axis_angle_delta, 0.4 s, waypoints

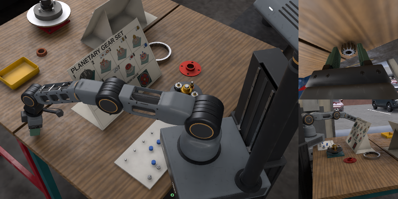R 669 -291 25, 23 3 -97, -14 99 0, 48. Base. Camera 379 639 1189, -14 -64 -76, -98 20 0

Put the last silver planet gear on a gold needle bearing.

position: 0.0 0.0 -0.7; rotation: -0.32 -0.94 -0.14 0.1
base: 0.0 0.0 0.0
